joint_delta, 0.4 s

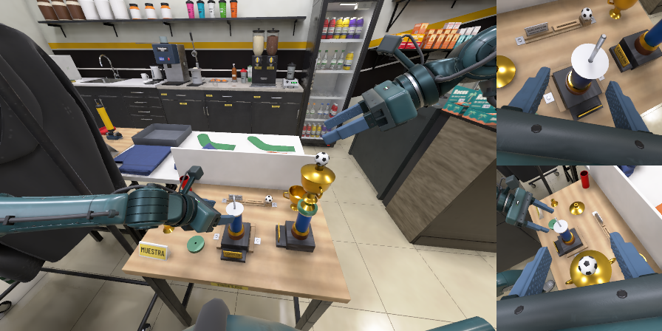R joints 91 80 -58 116 -60 71 -16, 416 -246 417, 42 64 -64, 84 -54 0, 74. L joints 91 41 -103 126 47 -46 -127, 434 10 184, 46 -55 -70, -77 -64 -1, 70. Torso joints 394. Base. Camera 116 -15 559, 81 -14 -57, -17 -99 0

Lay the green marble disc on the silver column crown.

R500500500500499500501500 L323548499551191326762509 B500500500
